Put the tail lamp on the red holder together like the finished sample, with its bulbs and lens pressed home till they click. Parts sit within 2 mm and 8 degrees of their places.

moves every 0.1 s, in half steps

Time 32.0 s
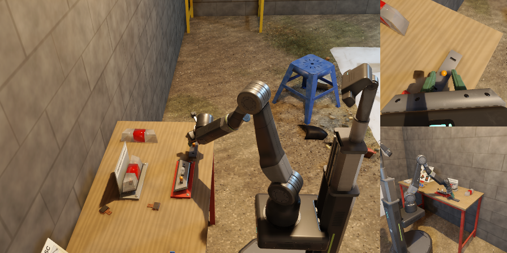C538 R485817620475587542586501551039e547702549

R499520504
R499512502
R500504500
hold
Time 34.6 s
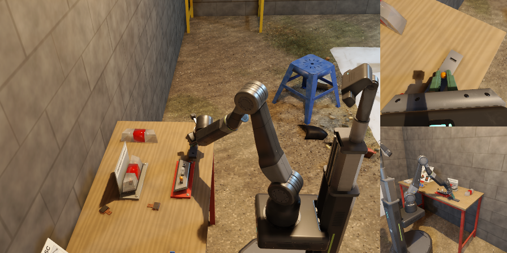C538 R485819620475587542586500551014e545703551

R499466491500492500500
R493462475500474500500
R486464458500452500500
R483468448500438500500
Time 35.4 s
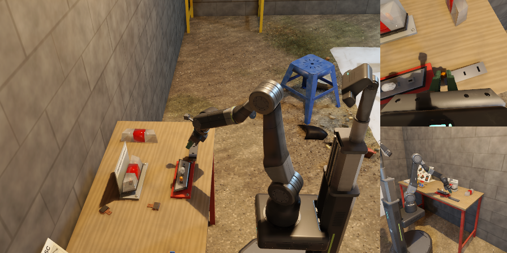C538 R478806602452587513526500597014e557697543

R480482431498422499500
R485486430498422499500
R486490433500424500500
R488494438500432500500
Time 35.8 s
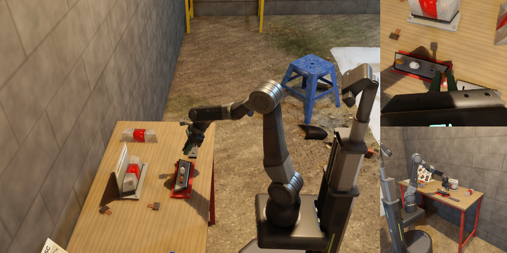C538 R475804587453587486470500595014e557697543

R491500443498444499500
R491512455498464499500
R494520467500482500500
R498520480
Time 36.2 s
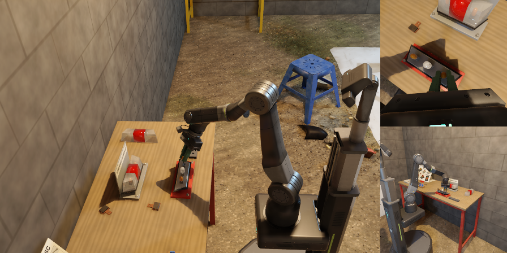C538 R473806578458587475449500586014e554698544

R501512492
hold
R502500501
hold
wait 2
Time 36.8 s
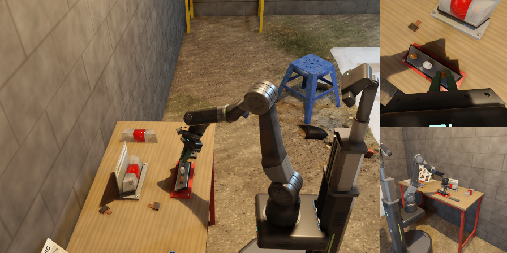C538 R473808578458587475449500586014e553699544

R503502499
R503506499
R503510499498500499500
R503512499
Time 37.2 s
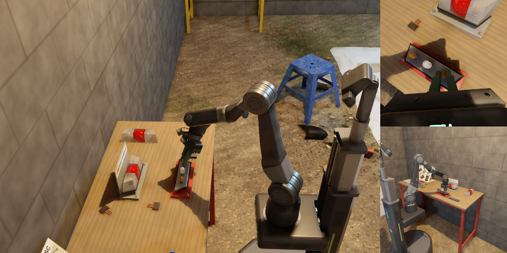C538 R473809578458587474449501586014e552699545

R500512500500500500500
R500512500
R503512499
R503510499
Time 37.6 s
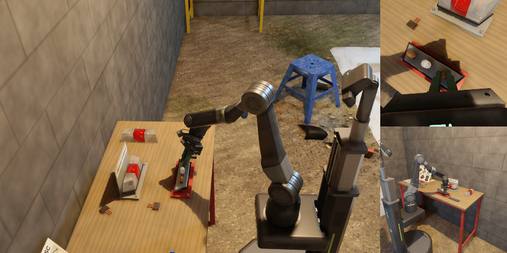C538 R473811578457587474449501586014e551699546

R502510501
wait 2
R502504501
R500500500
R500498500
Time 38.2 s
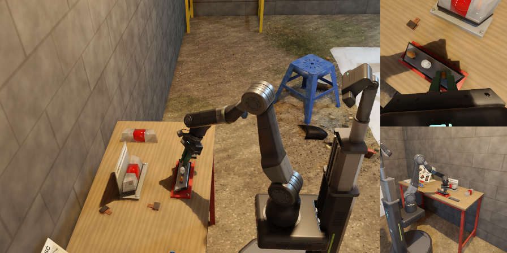C538 R473811578458587474449501586014e551700546

hold
hold
R502500501
hold
hold
R502500501500500500520
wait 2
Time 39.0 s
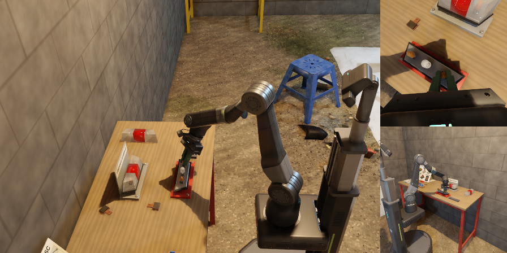C538 R473811578457587474449501586014e551700546

hold
hold
hold
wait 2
R503492499500500500540
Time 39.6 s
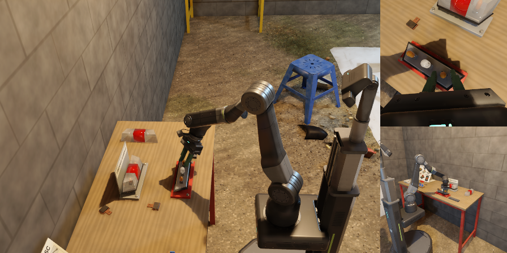C538 R473811578458587474449501586034e551700546

R506482502500500500540
R508468507500500500540
R506458514500500500540
R481458540500500500540
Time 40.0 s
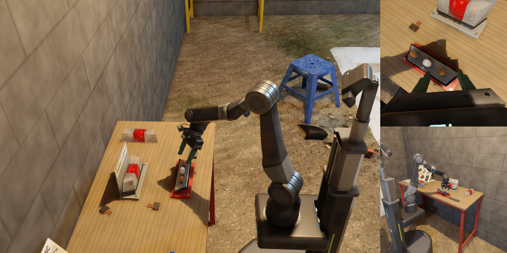C538 R474804581458587474449501586076e554698544

R453464569500502500540
R430474589500508500526
R422480595500518500500
R418484598501532503500
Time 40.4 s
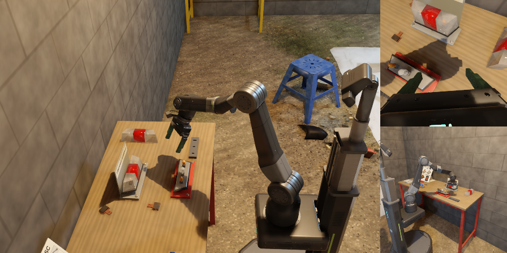C538 R458799601456587478457501590110e544703553

R418488598501542503500
R417490597501546503500
R417492597501546503500
R417496595501546504500
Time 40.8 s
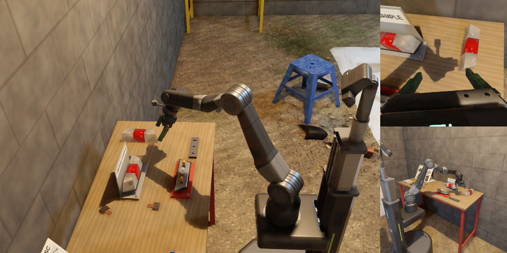C538 R440797622450586494489501599110e532712562

R421500590501544504500
R430502576501536503500
R440504563503526503500
R451510547503514503500
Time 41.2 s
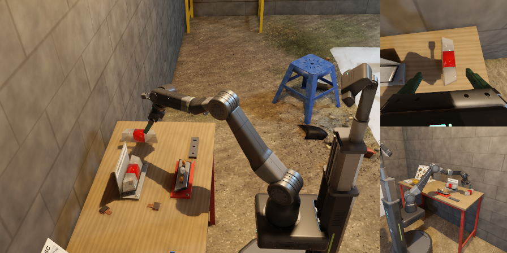C538 R426798639449586506513501599110e521723570

R463516530
R479516514
R491512503
hold
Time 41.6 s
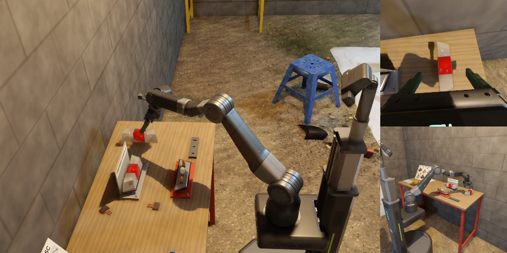C538 R421802642449585507513500599110e516730573

hold
hold
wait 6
R499504497
R494512500
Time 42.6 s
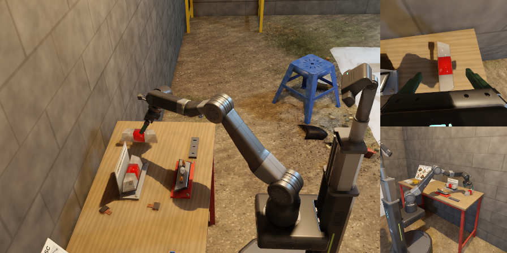C538 R421803642448585507513500599110e516730573

R487528502
R480540504
R475548505
R475550507
